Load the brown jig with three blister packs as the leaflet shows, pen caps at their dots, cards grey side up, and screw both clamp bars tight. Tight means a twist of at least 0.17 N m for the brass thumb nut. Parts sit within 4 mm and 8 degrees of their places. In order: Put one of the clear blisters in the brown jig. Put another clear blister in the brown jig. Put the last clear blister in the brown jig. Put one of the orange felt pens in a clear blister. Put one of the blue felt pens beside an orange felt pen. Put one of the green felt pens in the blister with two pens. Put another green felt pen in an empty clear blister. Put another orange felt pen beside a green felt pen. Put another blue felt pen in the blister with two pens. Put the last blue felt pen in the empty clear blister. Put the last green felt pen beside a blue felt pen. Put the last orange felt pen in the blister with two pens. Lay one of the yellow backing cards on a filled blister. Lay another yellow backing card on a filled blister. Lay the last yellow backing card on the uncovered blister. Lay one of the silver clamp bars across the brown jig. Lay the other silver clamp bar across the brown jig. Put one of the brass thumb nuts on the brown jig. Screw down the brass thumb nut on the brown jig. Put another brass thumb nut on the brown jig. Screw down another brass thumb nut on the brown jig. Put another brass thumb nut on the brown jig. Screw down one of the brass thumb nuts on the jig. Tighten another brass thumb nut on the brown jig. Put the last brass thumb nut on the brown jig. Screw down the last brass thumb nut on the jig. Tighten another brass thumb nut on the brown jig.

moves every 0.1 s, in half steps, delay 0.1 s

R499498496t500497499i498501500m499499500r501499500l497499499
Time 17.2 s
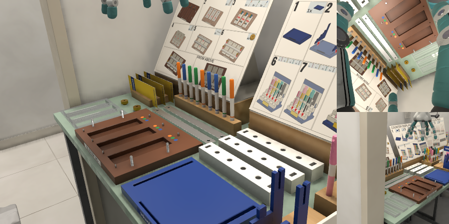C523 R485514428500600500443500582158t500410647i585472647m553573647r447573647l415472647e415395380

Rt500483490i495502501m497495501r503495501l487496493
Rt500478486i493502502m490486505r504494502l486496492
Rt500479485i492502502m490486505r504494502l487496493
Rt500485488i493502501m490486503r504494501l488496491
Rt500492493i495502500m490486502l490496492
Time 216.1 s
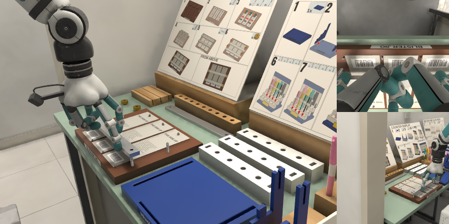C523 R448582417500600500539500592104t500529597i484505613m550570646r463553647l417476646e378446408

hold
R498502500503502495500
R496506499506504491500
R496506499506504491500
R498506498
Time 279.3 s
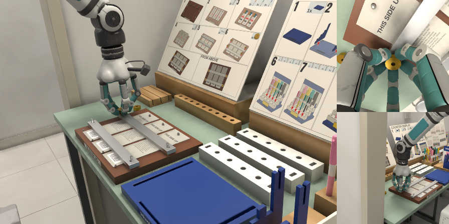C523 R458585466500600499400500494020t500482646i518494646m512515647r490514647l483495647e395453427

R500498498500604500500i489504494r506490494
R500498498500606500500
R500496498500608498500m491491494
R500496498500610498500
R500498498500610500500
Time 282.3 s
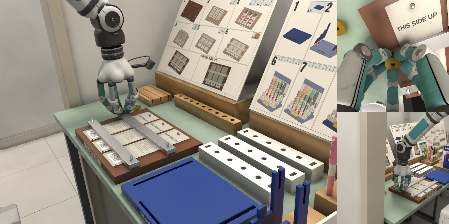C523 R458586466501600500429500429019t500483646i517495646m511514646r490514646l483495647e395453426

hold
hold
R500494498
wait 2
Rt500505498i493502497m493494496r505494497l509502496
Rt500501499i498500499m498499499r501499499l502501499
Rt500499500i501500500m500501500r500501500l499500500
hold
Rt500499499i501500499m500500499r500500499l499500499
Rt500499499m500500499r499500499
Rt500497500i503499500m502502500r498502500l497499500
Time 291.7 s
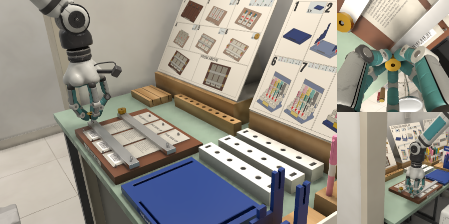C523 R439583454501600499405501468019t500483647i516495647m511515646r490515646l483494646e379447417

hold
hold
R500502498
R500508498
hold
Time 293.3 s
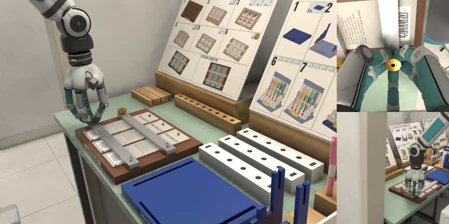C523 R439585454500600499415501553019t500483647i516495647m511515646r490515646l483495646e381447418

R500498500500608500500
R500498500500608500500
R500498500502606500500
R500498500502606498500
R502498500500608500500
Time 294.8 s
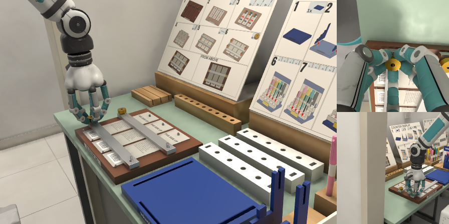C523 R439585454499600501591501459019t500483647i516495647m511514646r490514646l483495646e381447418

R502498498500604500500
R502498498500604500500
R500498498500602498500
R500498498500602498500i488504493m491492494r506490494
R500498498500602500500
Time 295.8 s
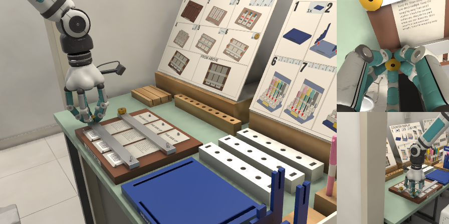C523 R439585454501600500434500425019t500483646i516495647m510515646r489515646l483495646e381447418

hold
hold
R500496498500498500500t500507496i490502495m493493495r506492495l509504495
R500498498500496500500t500503498i496501498m497497498r502497498l503502498
R500498498500494500500t500499500i501500500m500501500r500501500l499500500
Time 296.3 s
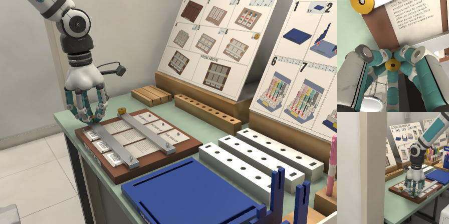C523 R439585454500600500431500428020t500483646i516495647m510515646r489515646l483495646e381447418

R500498498500484500500
R500498498500450500500t500499500m501500500r500501500
R500500498502416500500t500499500i500499500m501500500r500501500l499500500
R500502498502400500500t500497500i502498500m502502500r499502500l498500500
R499500496500396500500i503498499r499502499l497499499
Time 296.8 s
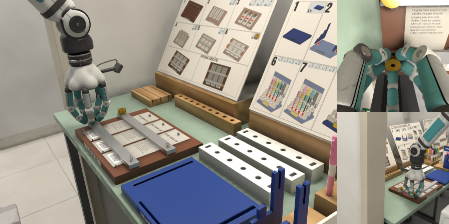C523 R439585454501600501469501405024t500481646i518495647m512516647r488517647l481494647e381447418

R499498496500396500500i502499500l499499500
R500498498500396500500t500499500i502499500
R500500498500396500500t500499500r500500501
R500500498500396500500
R500498498502396500500r500499500
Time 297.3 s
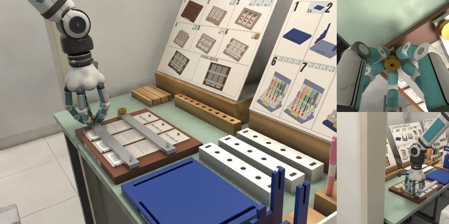C523 R439585454500600500561500421029t500479647i521494647m513518647r487519647l479493647e381447418

R500498498500396502500
R500498498500396500500l499500500
R500500498500396500500
R500498498500394500500m500499500
R500498498500392500500
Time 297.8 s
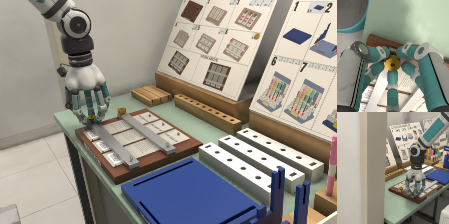C523 R439585454499600500600501505028t500478647i521493647m513518647r487517646l479493647e381447418

R500498498500392500500
R500500498500392500500
R500500498500392502500
R500498498500390502500
R500498498500390500500
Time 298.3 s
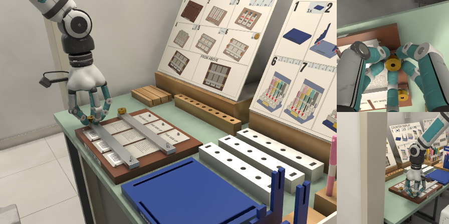C523 R439586454499600500549501587028t500478647i521493647m513518647r487517646l479493647e382447418

R500498500500392500500
R500498498500392500500
R500498498502392500500
R500498498502392500500
R500498498500392500500
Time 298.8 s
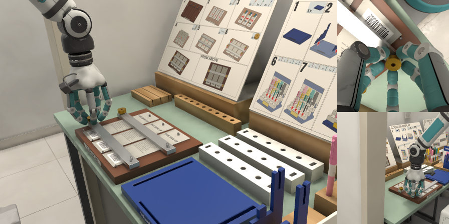C523 R439585454500600499452500588028t500478647i521493647m513518647r487517646l479493647e382447418

R500498498500392500500
R500500498500394500500
R500500498500396500500
R500498498500396500500
R500498498502396500500
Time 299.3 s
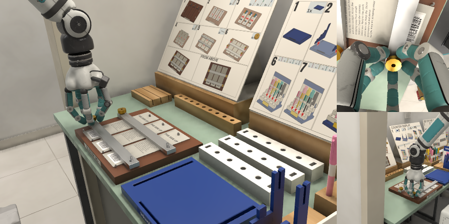C523 R439585454500600499400500508028t500478647i521493647m513518647r487517646l479493647e382447418

R498498498502426500500
R499500496500468500500
R500500498
hold
R500498498t500501500i499500500m499499500l501500500
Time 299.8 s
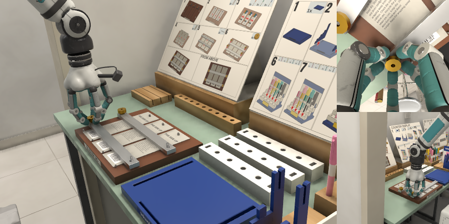C523 R439585454501600499406500466028t500478647i521493647m513518647r487517646l479493647e381447418

Rt500504500i496501500m497496500r502497500l504501500
R500498498500502500500t500505500i495502500r503497500l505502500
R500498498500506500500t500505500i495502500m497495500r503497500l505502500
R500498498500510500500t500505500m499499500r501500500l505502500
R500500498500538500500t500502499i496501498m497496498r502497498l503501498
R500500498500576500500t500505497i491503495m494492495r505493496l508502495
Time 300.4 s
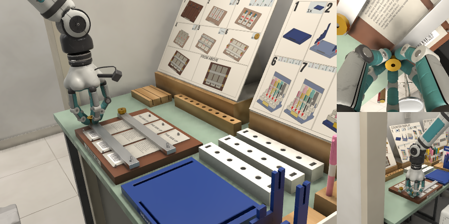C523 R439585454501600499405500470021t500483647i518494648m511515648r488516647l482494648e381447418

R500500498500598500500t500507495i487505492m491488492r507489493l512503492
R500498498500604500500t500508495m490489492r507489493l513503493
R500498498500604500500r507490494
R500498498500606498500
R500498500500608498500
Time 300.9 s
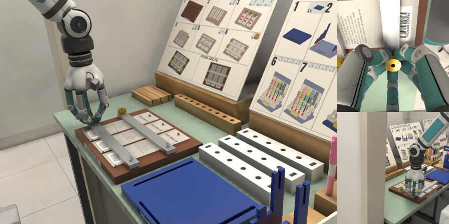C523 R439586454500600499414500551019t500483646i516494647m511514647r489514646l483495646e382447418

R500498500500610500500l512502494
R500498500500610500500
R500498500500608500500
R502496498500608500500
R502496498500610500500
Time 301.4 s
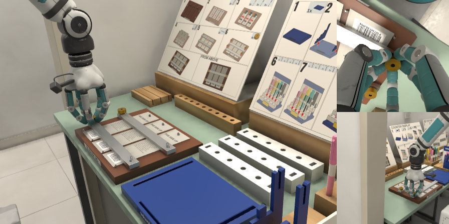C523 R439586454499600499497501600019t500483646i517494647m510514647r489514646l483494646e382447418

R502498500500610498500
R502498498500608498500
R502496498502608500500
R502496498502610500500
R502498498500608500500i488507493m492490493r507492495
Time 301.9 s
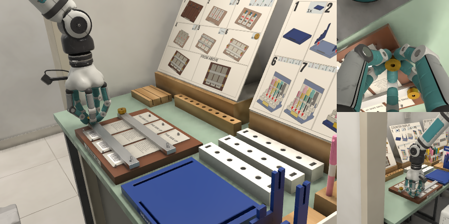C523 R439586454499600500583501556019t500483646i517494647m510514647r489514646l483494646e382447418

R500496498500604500500
R502496498500604500500
R502498498500604500500
R500496498500604498500
R500496498500604498500
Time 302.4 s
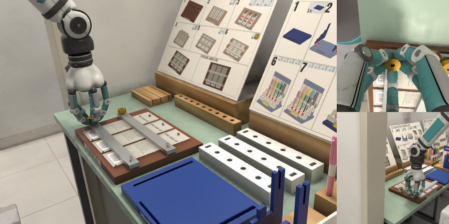C523 R439586454499600501592501462019t500483646i517494647m510513647r489514646l483494646e382447418

R502498498500604500500
R502496498500604500500
R500496498500604500500
R500496498500604500500i488506493r509492494
R500496498500606500500
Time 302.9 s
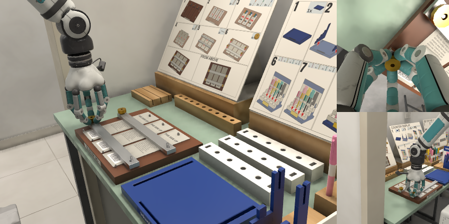C523 R439586454500600500530500405019t500483646i517495647m510514647r489514646l483494647e381447418

R500496498500604498500
R500496498500604498500
R500496498500588500500
R500496498500548500500
R500496498500516500500
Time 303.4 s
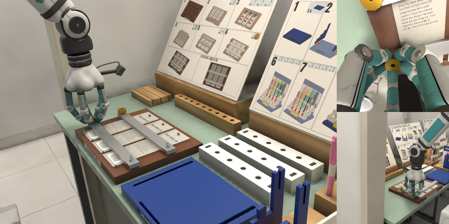C523 R439586454501600500440500420019t500483646i517495647m510514647r489514646l483494647e381447418

hold
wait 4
R500494498
Ri488505493m491490493l513501493
hold
hold
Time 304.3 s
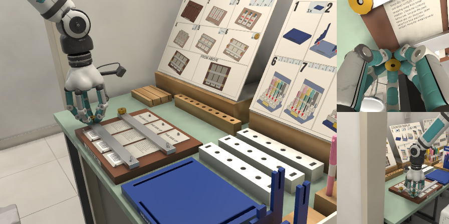C523 R439586454501600500429500429019t500483646i517494647m510514647r489514646l483494646e381447418

R500494498502498500500t500505498i492503496m495494496r505495497l508501496
Rt500501499i499501499m499499499r501499499l501500499
R500494498500494500500t500499500i501500500m501500500r500501500l499500500
R500496498500484500500
R500496498500452500500t500499500i501500500m500500499r500500499l499500500
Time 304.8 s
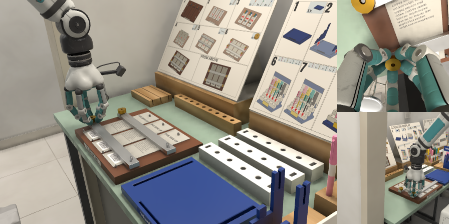C523 R439585454501600500433500426022t500482646i518494647m511515647r488516647l482494647e381447418

R500498498500416500500t500499500m500500499r500501500
R500500498500398500500t500497500i502499500m502502500r499502500l498499500
R500500498500396500500m502502500r499502500l498499500
R500498498500396500500m501501500r499501500
R500498498500396500500i501499500
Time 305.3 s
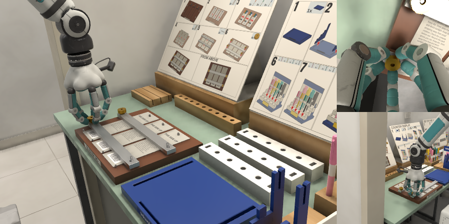C523 R439585454501600500506500400027t500479646i520493647m513517647r487518647l480493647e381447418

R500498498502396500500i501500500
R499500496500396502500
R499500496500396502500
R500498498500396500500
R500498498500396500500t500499500
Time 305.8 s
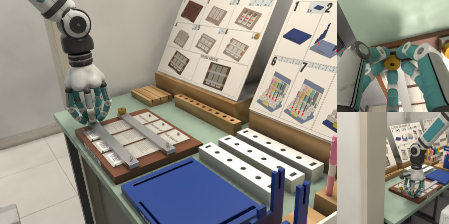C523 R439585454499600501586501448028t500479646i521493647m513517647r487518647l479493647e381447418

R500498498500396500500
R500500498500396500500
R500498498500396500500
R500498498500394500500
R500498500500392502500
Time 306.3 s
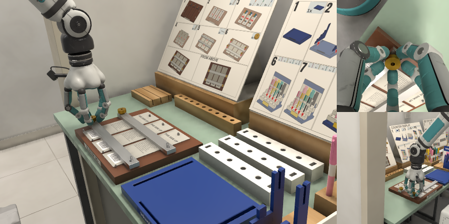C523 R439585454499600500591501542028t500478646i521493647m513517647r487518647l479493647e381447418

R500498498500390502500
R500498498500390500500
R500498498502392500500
R500500498500392500500
R500500498500392500500
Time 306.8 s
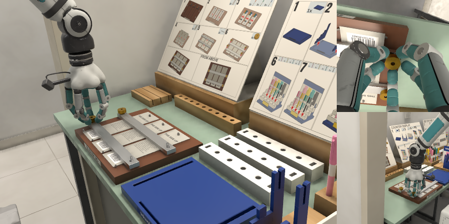C523 R439585454499600500513501599028t500478646i521493647m513517647r487518647l479493647e382447418

R500498498500392500500
R500498498500392500500
R500498498500394500500
R500498498500394500500
R500498498500396500500
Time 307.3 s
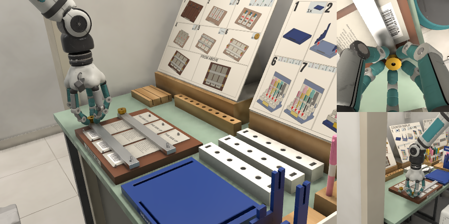C523 R439585454500600499424501565028t500478646i521493647m513517647r487518647l479493647e382447418

R500500498500396500500
R500500498502396500500
R498498498502396502500
R500498498500418500500
R500498498500460500500
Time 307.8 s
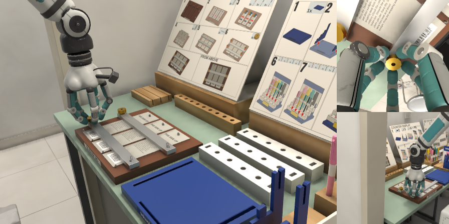C523 R439585454500600500403500475028t500478646i521493647m513517647r487518647l479493647e381447418

R500500498500490500500
hold
R500498498
hold
Rt500501500i497501500m498498500r502499500l502501500
Rt500505500i494502500m496496500r504496500l505502500
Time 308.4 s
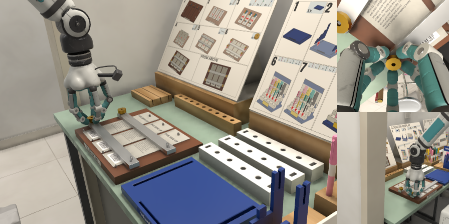C523 R439585454501600499406501466028t500478646i521493647m513517647r487518647l479493647e381447418

R500500498500502500500m497496500
R500500498500506500500t500505500i494502499m499499499r503495499l505502499
R500498498500516500500t500501500i497501499m498497499r501498499l502501499
R500500498500550500500t500503498i493503496m495493496r504494497l506502497
R500500498500584500500t500507496i488504493m492489494r507490494l511503494
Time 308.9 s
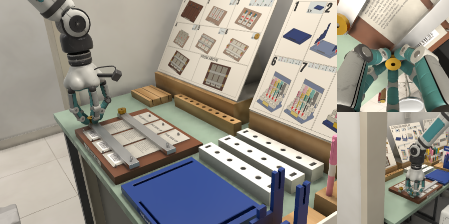C523 R439585454501600499404500471022t500482647i517494648m512516647r489516647l483494647e381447418

R500498498500600500500t500509495i486505492m491488492r508488492l513504493
R500498498500604500500
R500498500500606500500t500508496i487506492r507489493
R500498500500608498500m492490493
R502498498500608498500
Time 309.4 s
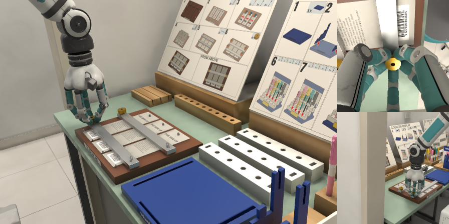C523 R439585454500600499417500556019t500482646i516494647m511514647r490515647l484495647e382447418

R502498498500608500500
R500498500500608500500
R500498500500610500500
R500498498502610500500
R502498498502608500500
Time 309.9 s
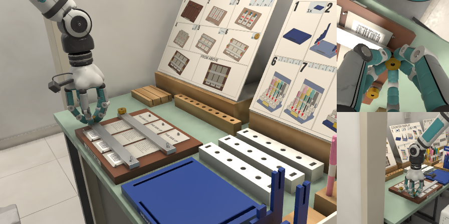C523 R439585454499600499503501600019t500482646i516494647m510514647r490514647l484494647e382447418

R502498500500608500500
R500498500500610500500i488507493m492490494r506489494l512503494
R500496500500610500500
R502496498500608500500
R502498498500606500500
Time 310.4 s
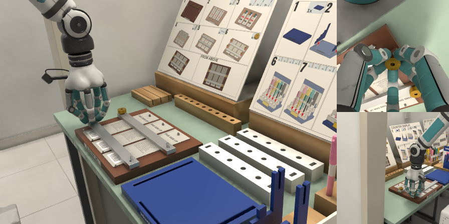C523 R439585454499600500586501550020t500482646i516494647m510514647r490514647l484494647e382447418

R500498498500604500500
R500498498500604500500m494490494l512505493
R500498498500604500500
R500498498500604498500
R500498498500604498500
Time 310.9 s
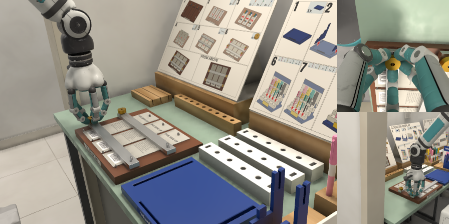C523 R439585454499600501590501457020t500482646i516495647m510514647r489514647l484494647e381447418

R500496498500604500500
R502496498500604500500
R502498498500604500500
R500498500500604500500
R500496498500604500500
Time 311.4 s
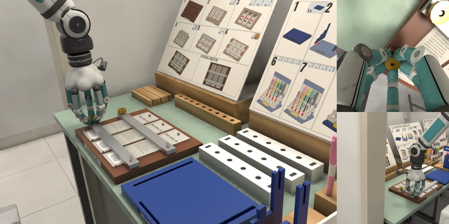C523 R439585454500600500516500401020t500482646i516495647m510514647r490514647l484494647e381447418

R500496498500604498500
R500498498500604498500
R500496498500578500500
R500496498500536500500
Rt500507496i489506494m495491495r505490494l511503494
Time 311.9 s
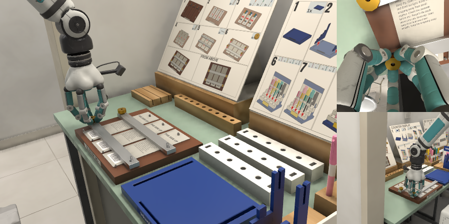C523 R439585454501600500433500426020t500482646i516495647m510515647r490515647l484494647e381447418

Rt500506497i491505495m496492496r504491495l509502495
Ri492505495m496493496r504492495
Rt500503499i496502498m498496498r502496498l504501498
Rt500501500i499500500m499500500r501500500l500501500
R500498498502496500500t500499500i501500500m500500499r500501500l499500500
R500498498502492500500m500500499
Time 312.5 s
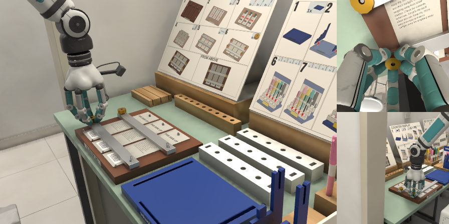C523 R439585454501600500431500428022t500481647i517494648m511516648r489516647l483494647e381447418

R500498498500466500500t500499499i501500499m501500499r499500499l499500499
R500498498500428500500t500498500i501499500m501501500r499501500l499499500
R500498498500404500500t500497500i502499500m502502500r498502500l497499500
R500498498500396500500t500498500i502499500r499502500
R500500498500396500500m501501500
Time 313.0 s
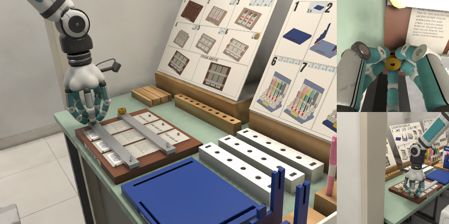C523 R439585454501600500479500402027t500479646i519494647m512518647r487517647l480493647e381447417

R500500498500396500500i502499500
R500498498500396502500
R500498498500396502500
R500498498500396500500
R500500498500396500500
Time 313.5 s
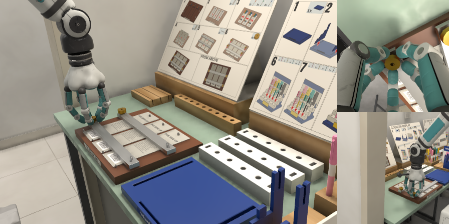C523 R439585454500600501569501428028t500478646i521493647m513518647r487518647l479493647e381447418

R500498498500396500500i500500499
R502498498502396500500
R500498498502396500500
R499500496500396500500
R500500498498394500500
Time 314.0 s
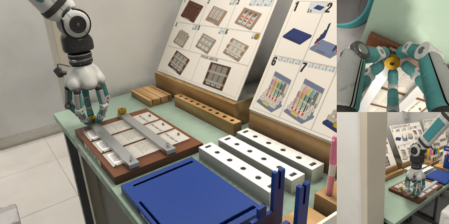C523 R439585454500600501599500516028t500478646i521493646m513518647r487518647l479493647e381447418

R500498498500392500500
R500498498500392502500
R500498498500392500500
R500498498500390500500
R500498498500390500500
